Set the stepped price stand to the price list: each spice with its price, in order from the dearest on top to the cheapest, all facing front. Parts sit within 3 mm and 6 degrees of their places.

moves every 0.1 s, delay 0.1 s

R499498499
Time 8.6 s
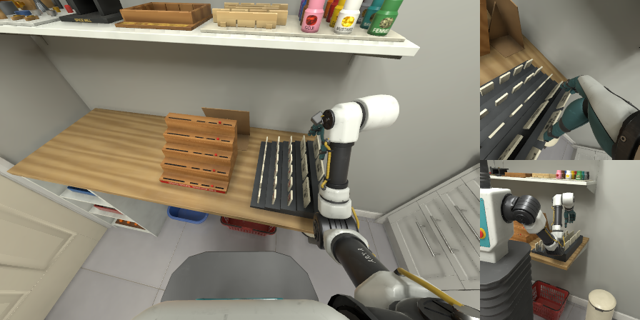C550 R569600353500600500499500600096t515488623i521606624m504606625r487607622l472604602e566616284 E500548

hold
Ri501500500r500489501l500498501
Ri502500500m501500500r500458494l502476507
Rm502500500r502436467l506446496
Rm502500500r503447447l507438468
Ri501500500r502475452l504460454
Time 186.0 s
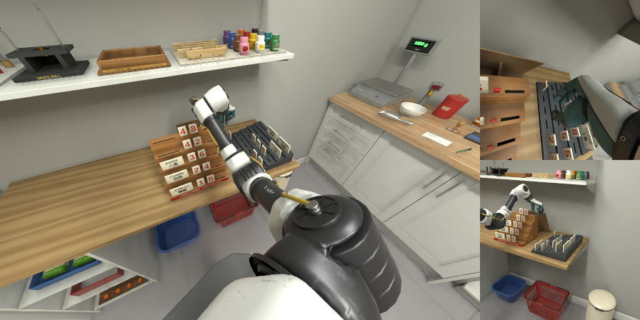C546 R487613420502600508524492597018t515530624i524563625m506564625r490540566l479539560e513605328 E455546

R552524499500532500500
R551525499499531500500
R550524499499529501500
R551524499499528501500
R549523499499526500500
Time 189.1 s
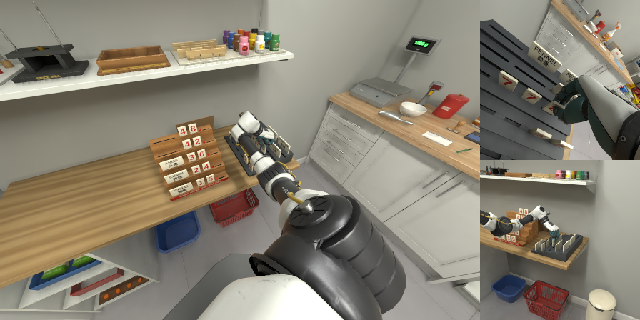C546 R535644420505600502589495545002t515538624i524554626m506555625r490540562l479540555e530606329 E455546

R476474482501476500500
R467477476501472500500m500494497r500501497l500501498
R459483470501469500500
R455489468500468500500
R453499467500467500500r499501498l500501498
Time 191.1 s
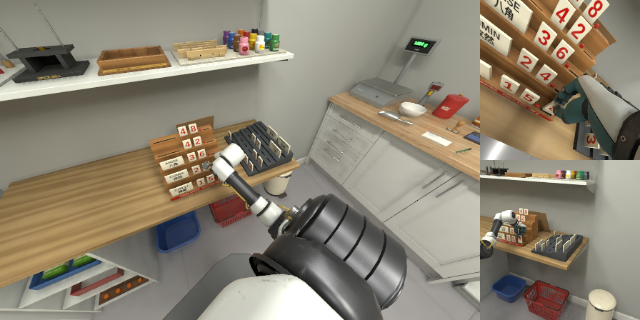C546 R479650380498600505455494589002t515538624i524554626m506555625r490543556l478542551e539629298 E455546

hold
hold
R499498500t503511496i498492497m500495498
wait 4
R499499498500502501500
R500500498500504501500
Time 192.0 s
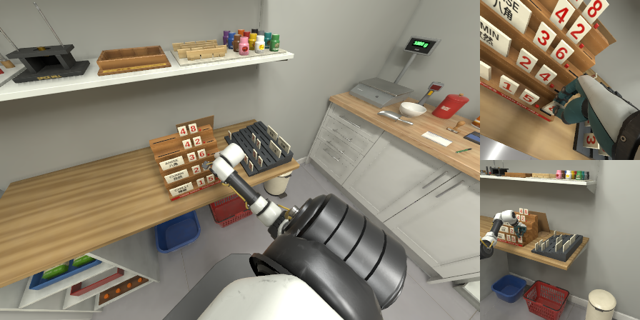C546 R479650381497600505455494589002t515538624i523554626m507555625r490543556l478542551e538629298 E455546

R500501498501504501500
R499502498
R499503498
R499504499
R500504499
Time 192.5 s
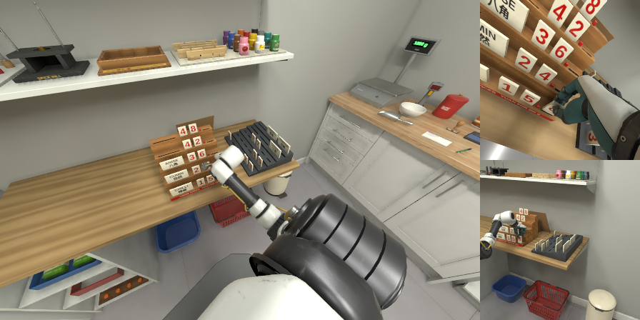C546 R478652380496600506459493591002t515538624i523554626m507555625r490543556l478542551e538630296 E455546

R500505499
R500505499
R499505499
R499504499
hold
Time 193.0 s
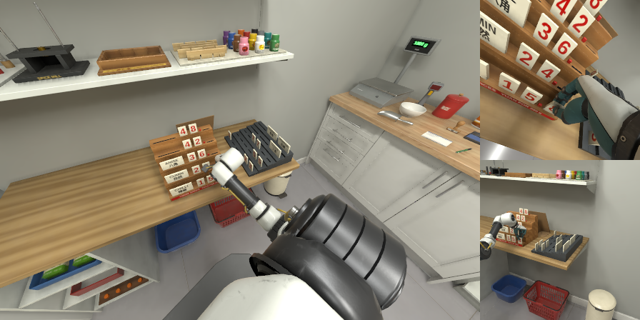C546 R478654380496600506459493591002t515538624i523554626m507555625r490543556l478542551e538630295 E455546

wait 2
R500499499
Rt501511497i499494498
Rt501505499i500497499m500498499
Rt500499500i500501500m500501500
Rt500497500i500503500m500503500
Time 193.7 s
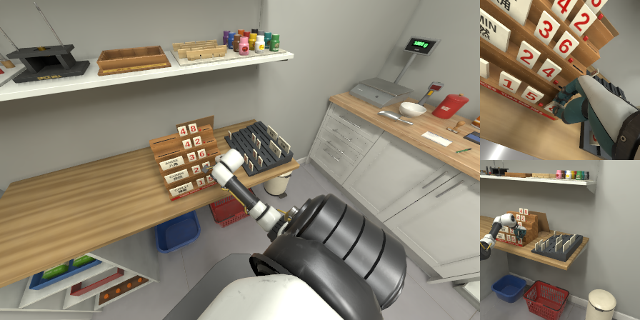C546 R478655380496600506459493591003t515537625i524554626m507555625r490543556l478542551e538630295 E455546

Rt500496500i499505500m500505500
Rt500496500i500504500
Rt500498500i500505500m500504500r500499502l500499501
hold
R499498499
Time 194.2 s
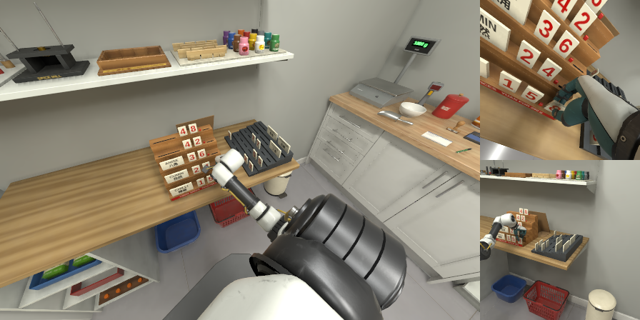C546 R479655380496600506459493591012t515533624i524560626m507559625r490542556l478541551e538630295 E455546

Rm500503501r500500502l500500501
R500498499m500503501l501500502
R500495499m500503501
R500491499
R499484499m500501500
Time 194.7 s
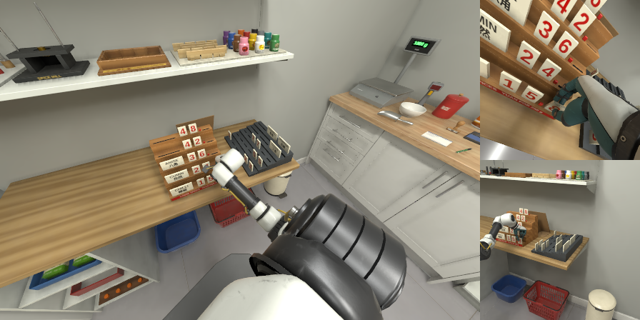C546 R479654380496600506459493591014t515533624i524561626m507562626r490542559l479541553e538630295 E455546

R500477499500501500500t500498500i500502500m500501500r500500502l500499502
R503474502500506500500l500499504
R508476505500511501500t500498500
R517480509500518502500r500500502l500499504
R528483513500524502500l500500502
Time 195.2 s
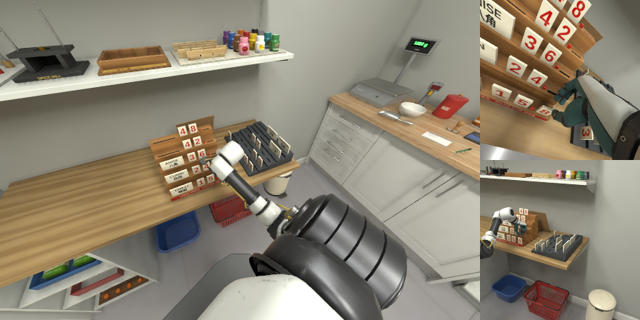C546 R481644382496600506468493595018t515531624i524563626m507563626r490542561l478540557e538629298 E455546

R535489516500529502500r500500502
R539493516500531503500r500500502l501500501
R540497515500532503500
R539498514501532502500
R536499513501532502500r500499501
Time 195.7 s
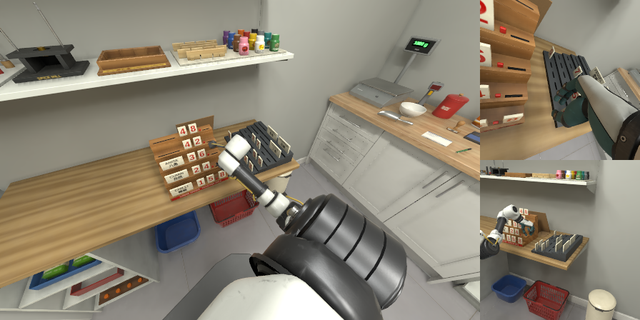C546 R501641390495599509524493597018t515531624i524563626m507563626r490542564l479539559e546624304 E455546

R535499513501532502500
R534499513501533502500
R534499512501533502500r500499501
R532499512501532502500
R530499511501530502500
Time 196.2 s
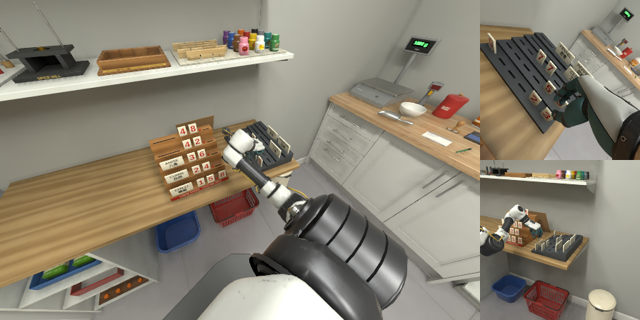C546 R517641397496599513569493573018t515531624i524563626m507563626r490541565l479539559e547621309 E455546

R525500509501526501500
R521501507501521501500
R515503505501514501500
R509505503500508501500
R504504500
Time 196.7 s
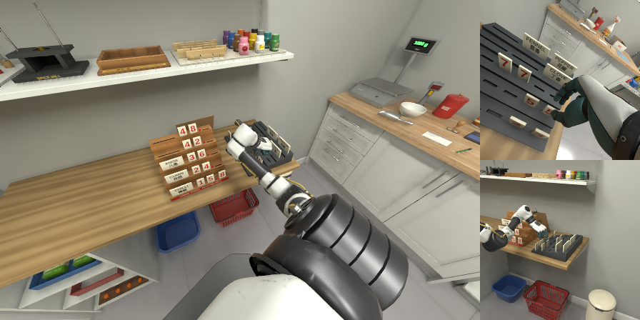C546 R528643401498599515590495543018t515531624i524563626m507563626r490540566l479539559e546617315 E455546

R501501499
hold
hold
R500506499
R500513499t500505500i500493500m500494500
R500519499
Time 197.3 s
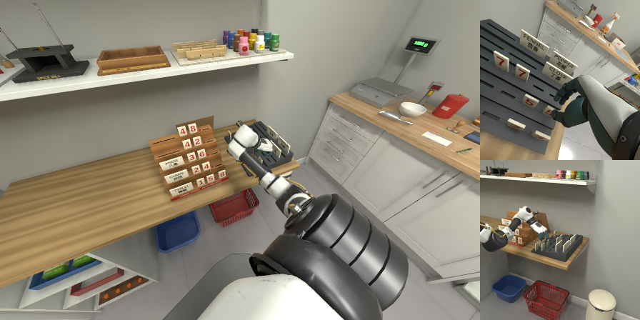C546 R529645401499599514591495542018t515531624i524563626m507563626r490540566l479539559e545617315 E455546

R499518499t500505500i500493499m500494499
R499514499t500505500i500492499m500494499
R499508499t500504500m500494500
R500503499t500501500i500496500
Rt500504498i499499499m500500499
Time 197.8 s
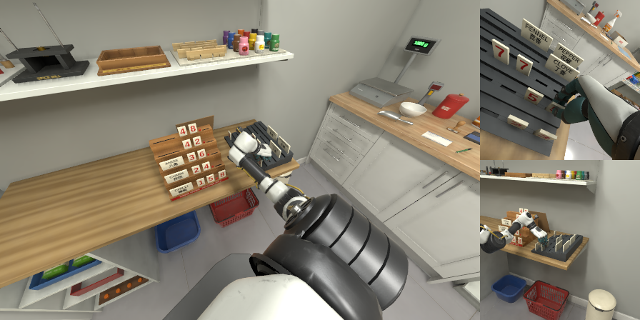C546 R529653401499599515591495542003t515536625i524553626m507554626r490540566l479539559e544619313 E455546

Rt501509497i499497499m499499498r500500499l500500499
Rt501514495i498496498m499497497r500500497l500500497
R499495499t501512496i498494498l501500497
R499490498i498493497m500495497r500500497
R499482499501498499500r500500497l501501497
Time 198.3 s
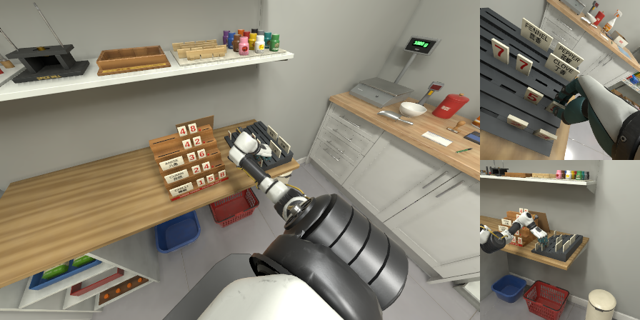C546 R529652401498599515591495542002t515538624i523554626m506555625r490540563l479539557e544619313 E455546

R498477499500495499500m500495498
R495476498500489500500r500500497
R491477497500484500500i499494498r500500497l500500498
R482478496500477500500
R473479495499472500500r499501498l500500498
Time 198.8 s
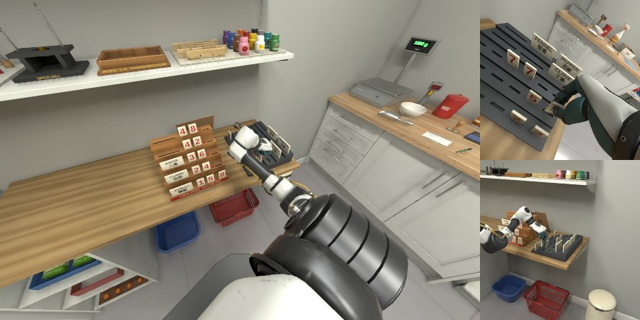C546 R526643401497599514582494557002t515538624i524554626m507555625r491540559l479540553e549618313 E455546

R466481493499469501500
R462482493499468501500
R459485492499468500500r500501499l500501499
R457489492499468500500
R455494492500467501500
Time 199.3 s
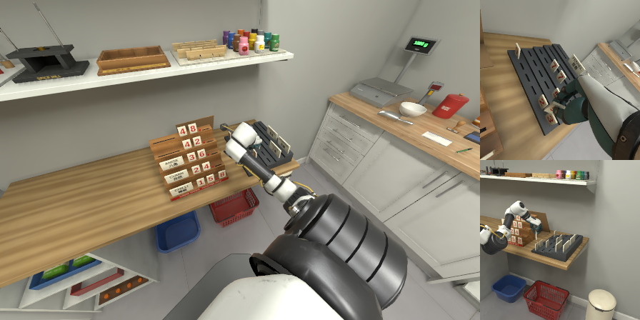C546 R508635398490599509542496591002t515538624i524554626m507555625r490541557l479541552e551617313 E455546

R454497492501467502500r500501499l500501499
R456500491501468501500
R457502491501468501500
R459502491501469501500
R463503492501471501500
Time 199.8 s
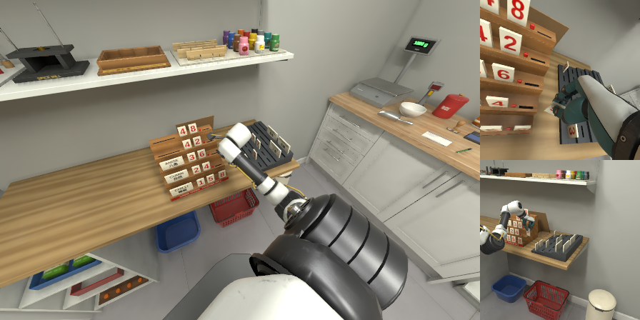C546 R486635393486599503487495599002t515538624i524554626m507555625r490542556l478542551e545620311 E455546

R470504493501476501500
R476505494500482500500
R484505495500489500500
R491506497500495500500
R496503498
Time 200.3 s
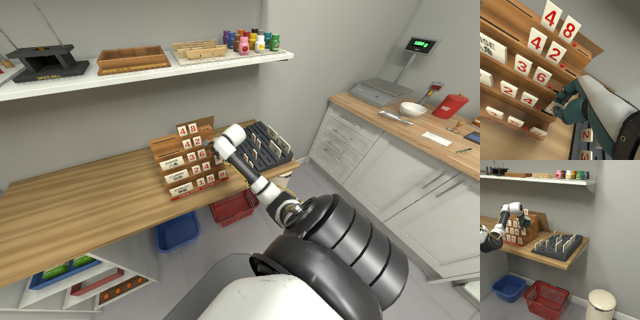C546 R474638391485599498455495589002t515538624i524554626m507555625r490542556l478542551e538622311 E455546

hold
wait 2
R500499499500501500500
R500499498500505500500
R499500497500506500500
R499500497500504500500
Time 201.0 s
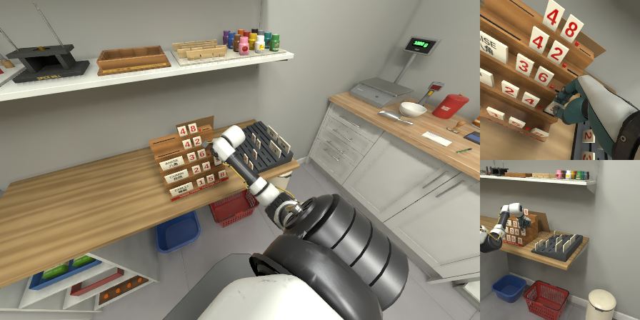C546 R473639391485599499457495590002t515538624i524554626m507555625r490542556l478542551e536622310 E455546

R499501499
R500503499t502510497m499494497r500501500
R500504499
R500504499
R500504499
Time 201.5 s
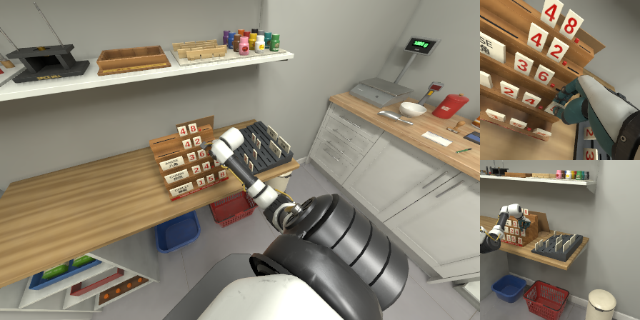C546 R473641390485599499461495592002t515537624i524554626m506554625r490543556l478542551e535623309 E455546

R500505499
R500505498
R499503498
hold
R500499499
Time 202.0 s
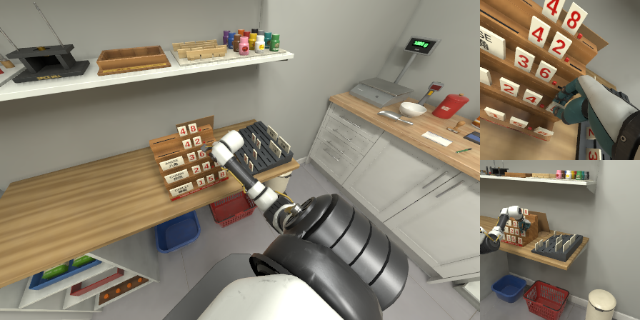C546 R473644390485599499461495592002t515537624i524553626m506554625r490543556l478542551e535624308 E455546

hold
hold
Rt501508498i499495498m500496498
Rt500502500i500499500m500499500
Rt500499500i500501500m500501500
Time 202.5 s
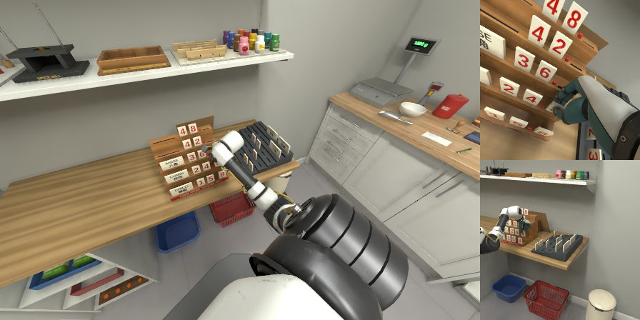C546 R473644390485599499461495592002t515537624i524553626m506554625r490543556l478542551e536624308 E455546

Rt500497500i500504500m500504500
Rt500496500i500505500m500505500
Rm500504500
Rt500499500i500505500r500499502l500499501
hold
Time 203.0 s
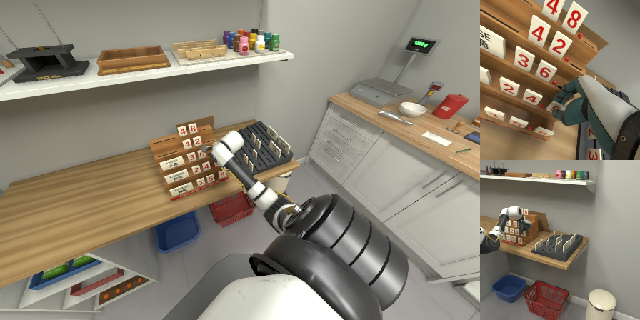C546 R473644390485599499461495592011t515533625i524558626m506558625r490543556l478542551e536624308 E455546

Rm500502501
Rr500500502l500500501
Rm500503501l501500501
Rr500499501l501500501
R500497498m500503500l501500501
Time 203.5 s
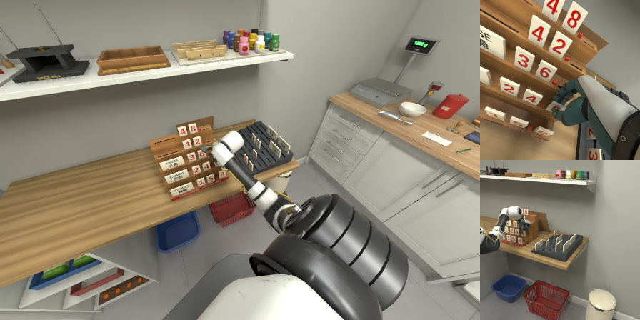C546 R473644390485599499461495592013t515533625i524561626m506559625r490542559l478541552e536624308 E455546

R500493498l500500501
R500488499
R500481500500501500500m500499500r500500502l500500502
R502478500500503500500t500497500i500502500m500501500r500498503l500500503
R508481503500507499500r500498503
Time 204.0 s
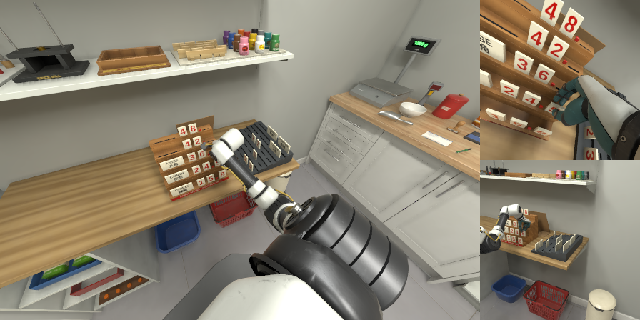C546 R474640390485599499461495592014t515533625i524561626m506562625r490541560l478541554e536623309 E455546

R515486507500513499500r500499503
R523493511499520498500l500500502
R529497514499525497500r500500502
R534500516499529497500r500500502
R535502516500531497500r500500502l501498502
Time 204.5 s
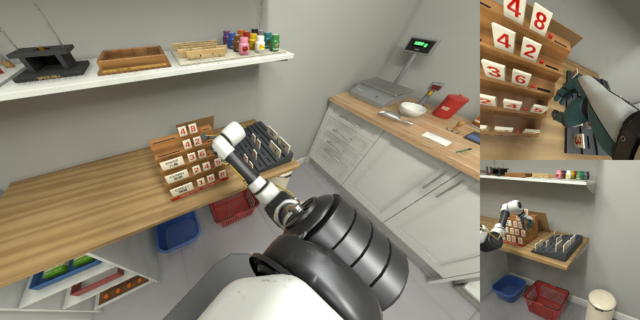C546 R482635395488599502486497599018t515530625i524563626m506563625r490540564l478541557e537621312 E455546

R535503516500533496500
R534502517499533496500
R533502517499533497500
R533503517499533497500
R533505517499533496500
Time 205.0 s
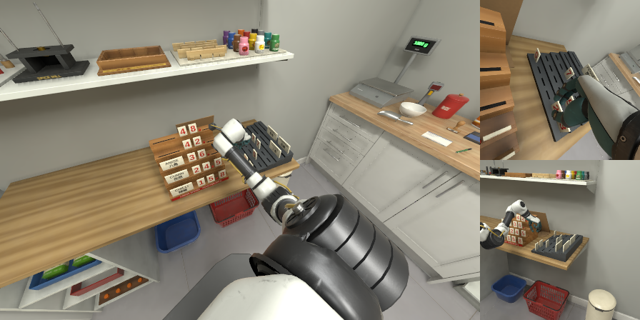C546 R500636404494600505540498592018t515530625i524563626m506563625r490540566l479539559e534619315 E455546

R533505517499532496500
R532505515499531496500
R530505513499529497500
R525505510499524497500
R520506508499518498500
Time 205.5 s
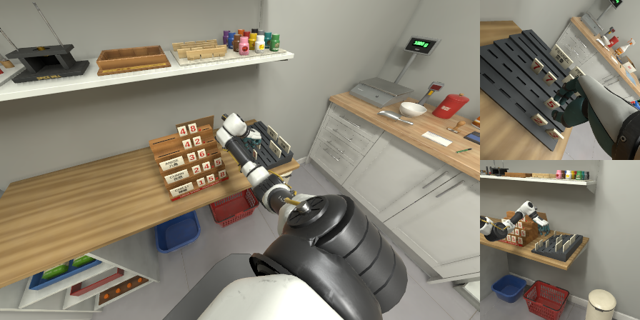C546 R516640412502600504581496558018t515530625i524563626m506563625r490540566l479539559e526612323 E455546

R512507504500511499500
R506506501500505499500
R502504499
hold
hold
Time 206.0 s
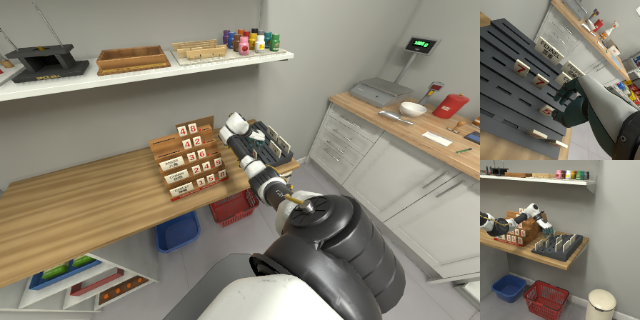C546 R522644415505600502590495542018t515530625i524563626m506563625r490540566l479539559e523608327 E455546

R500499498
R500505499
R500512499t500506500i500494500m500495500
R500517498
R500518498i500494500m500495500
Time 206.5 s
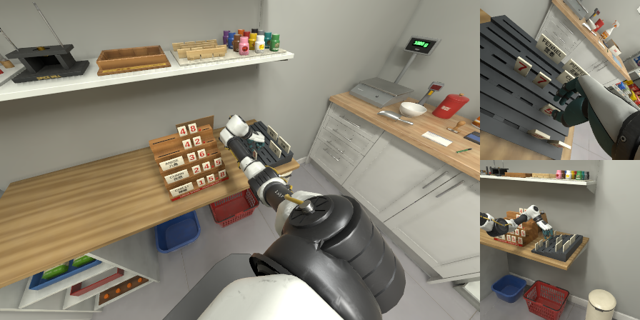C546 R522649415505600502590495542011t515534625i524559626m506560625r490540566l479539559e522609326 E455546

R500514498t500505500i499494500m500495500
R500509498t500505500i500494500m500495500
Rt500505500i500493500m500495500
Rt500503499i500497499m500499499
R500499499t501508497i498496498m500498498r500501499l500500499
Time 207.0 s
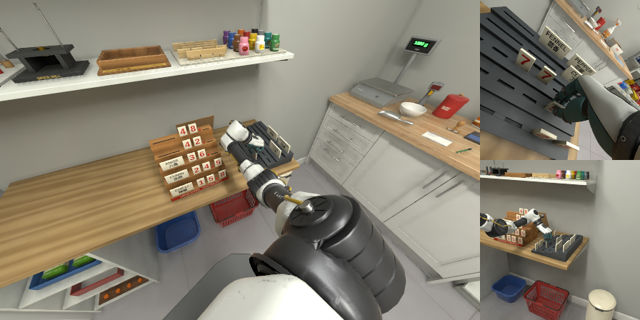C546 R522653415505600502590495542003t515537625i525554627m506555626r490540566l479539559e522609325 E455546

R500499499t502512495i498495497m500497497r500500497l500500498
R500495499t502513495i498494497m500495498l501500497
R500489498r500500497
R499481498501499500500r500500497l501501497
R497475498501496500500
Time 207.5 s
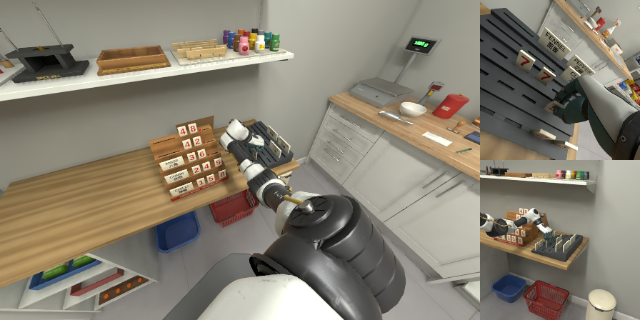C546 R522650415505600502590495543002t515538624i524555626m507555625r491540562l480539556e522609325 E455546

R492473497500490500500r500500497l500500498
R486474496500483500500r499500497l500500498
R476475494500477500500
R467476493500472501500
R462477491500469501500r500501498l500501498
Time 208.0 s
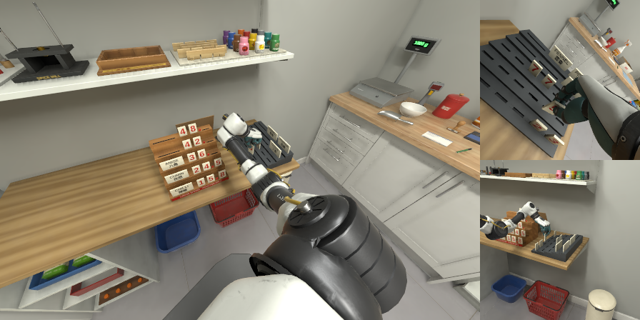C546 R515639414504600504576494564002t515538624i524555626m507555625r490540559l479540553e525611324 E455546

R461478490500468501500
R462478490500468500500
R462479490500468500500
R462482489500468500500m499494497r500502499l500501499
R462485488500467501500
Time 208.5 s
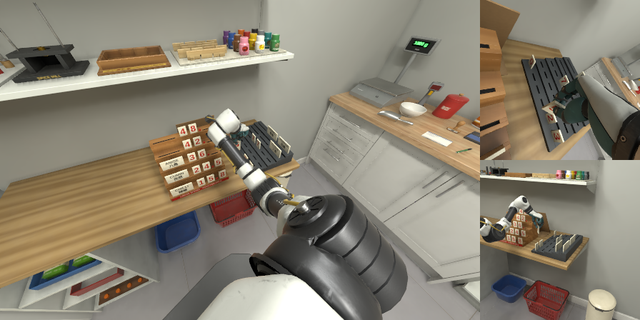C546 R494629409501600505526495596002t515538624i524555626m507555625r490541557l479541551e524615320 E455546

R462488487500467501500
R462490486500468500500
R464493486501470500500
R466495487501471500500
R472498489500476500500
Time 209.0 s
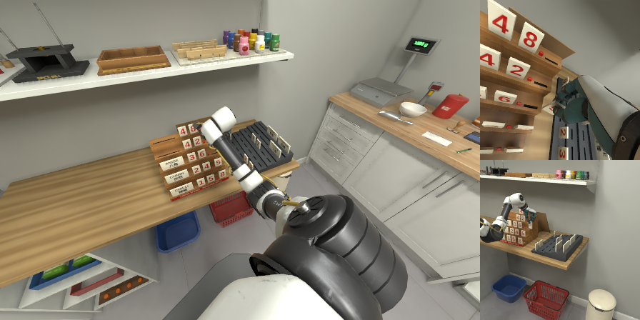C546 R477625404499600505477494597002t515538624i524555626m506555625r490542556l478541551e522616318 E455546

R478500492500482501500
R485503494500489501500
R491504496500495500500
R496503497500498500500
hold
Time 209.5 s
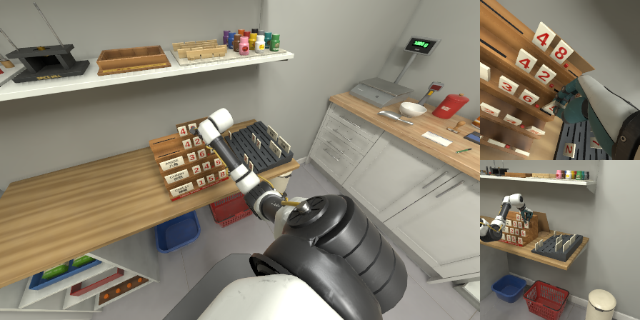C546 R468627401498600505455495589002t515538624i524555626m506555625r490542556l478541551e519616317 E455546

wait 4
R500498498
hold
hold
R500498498
R500499497502501498500
R500501497503502498500
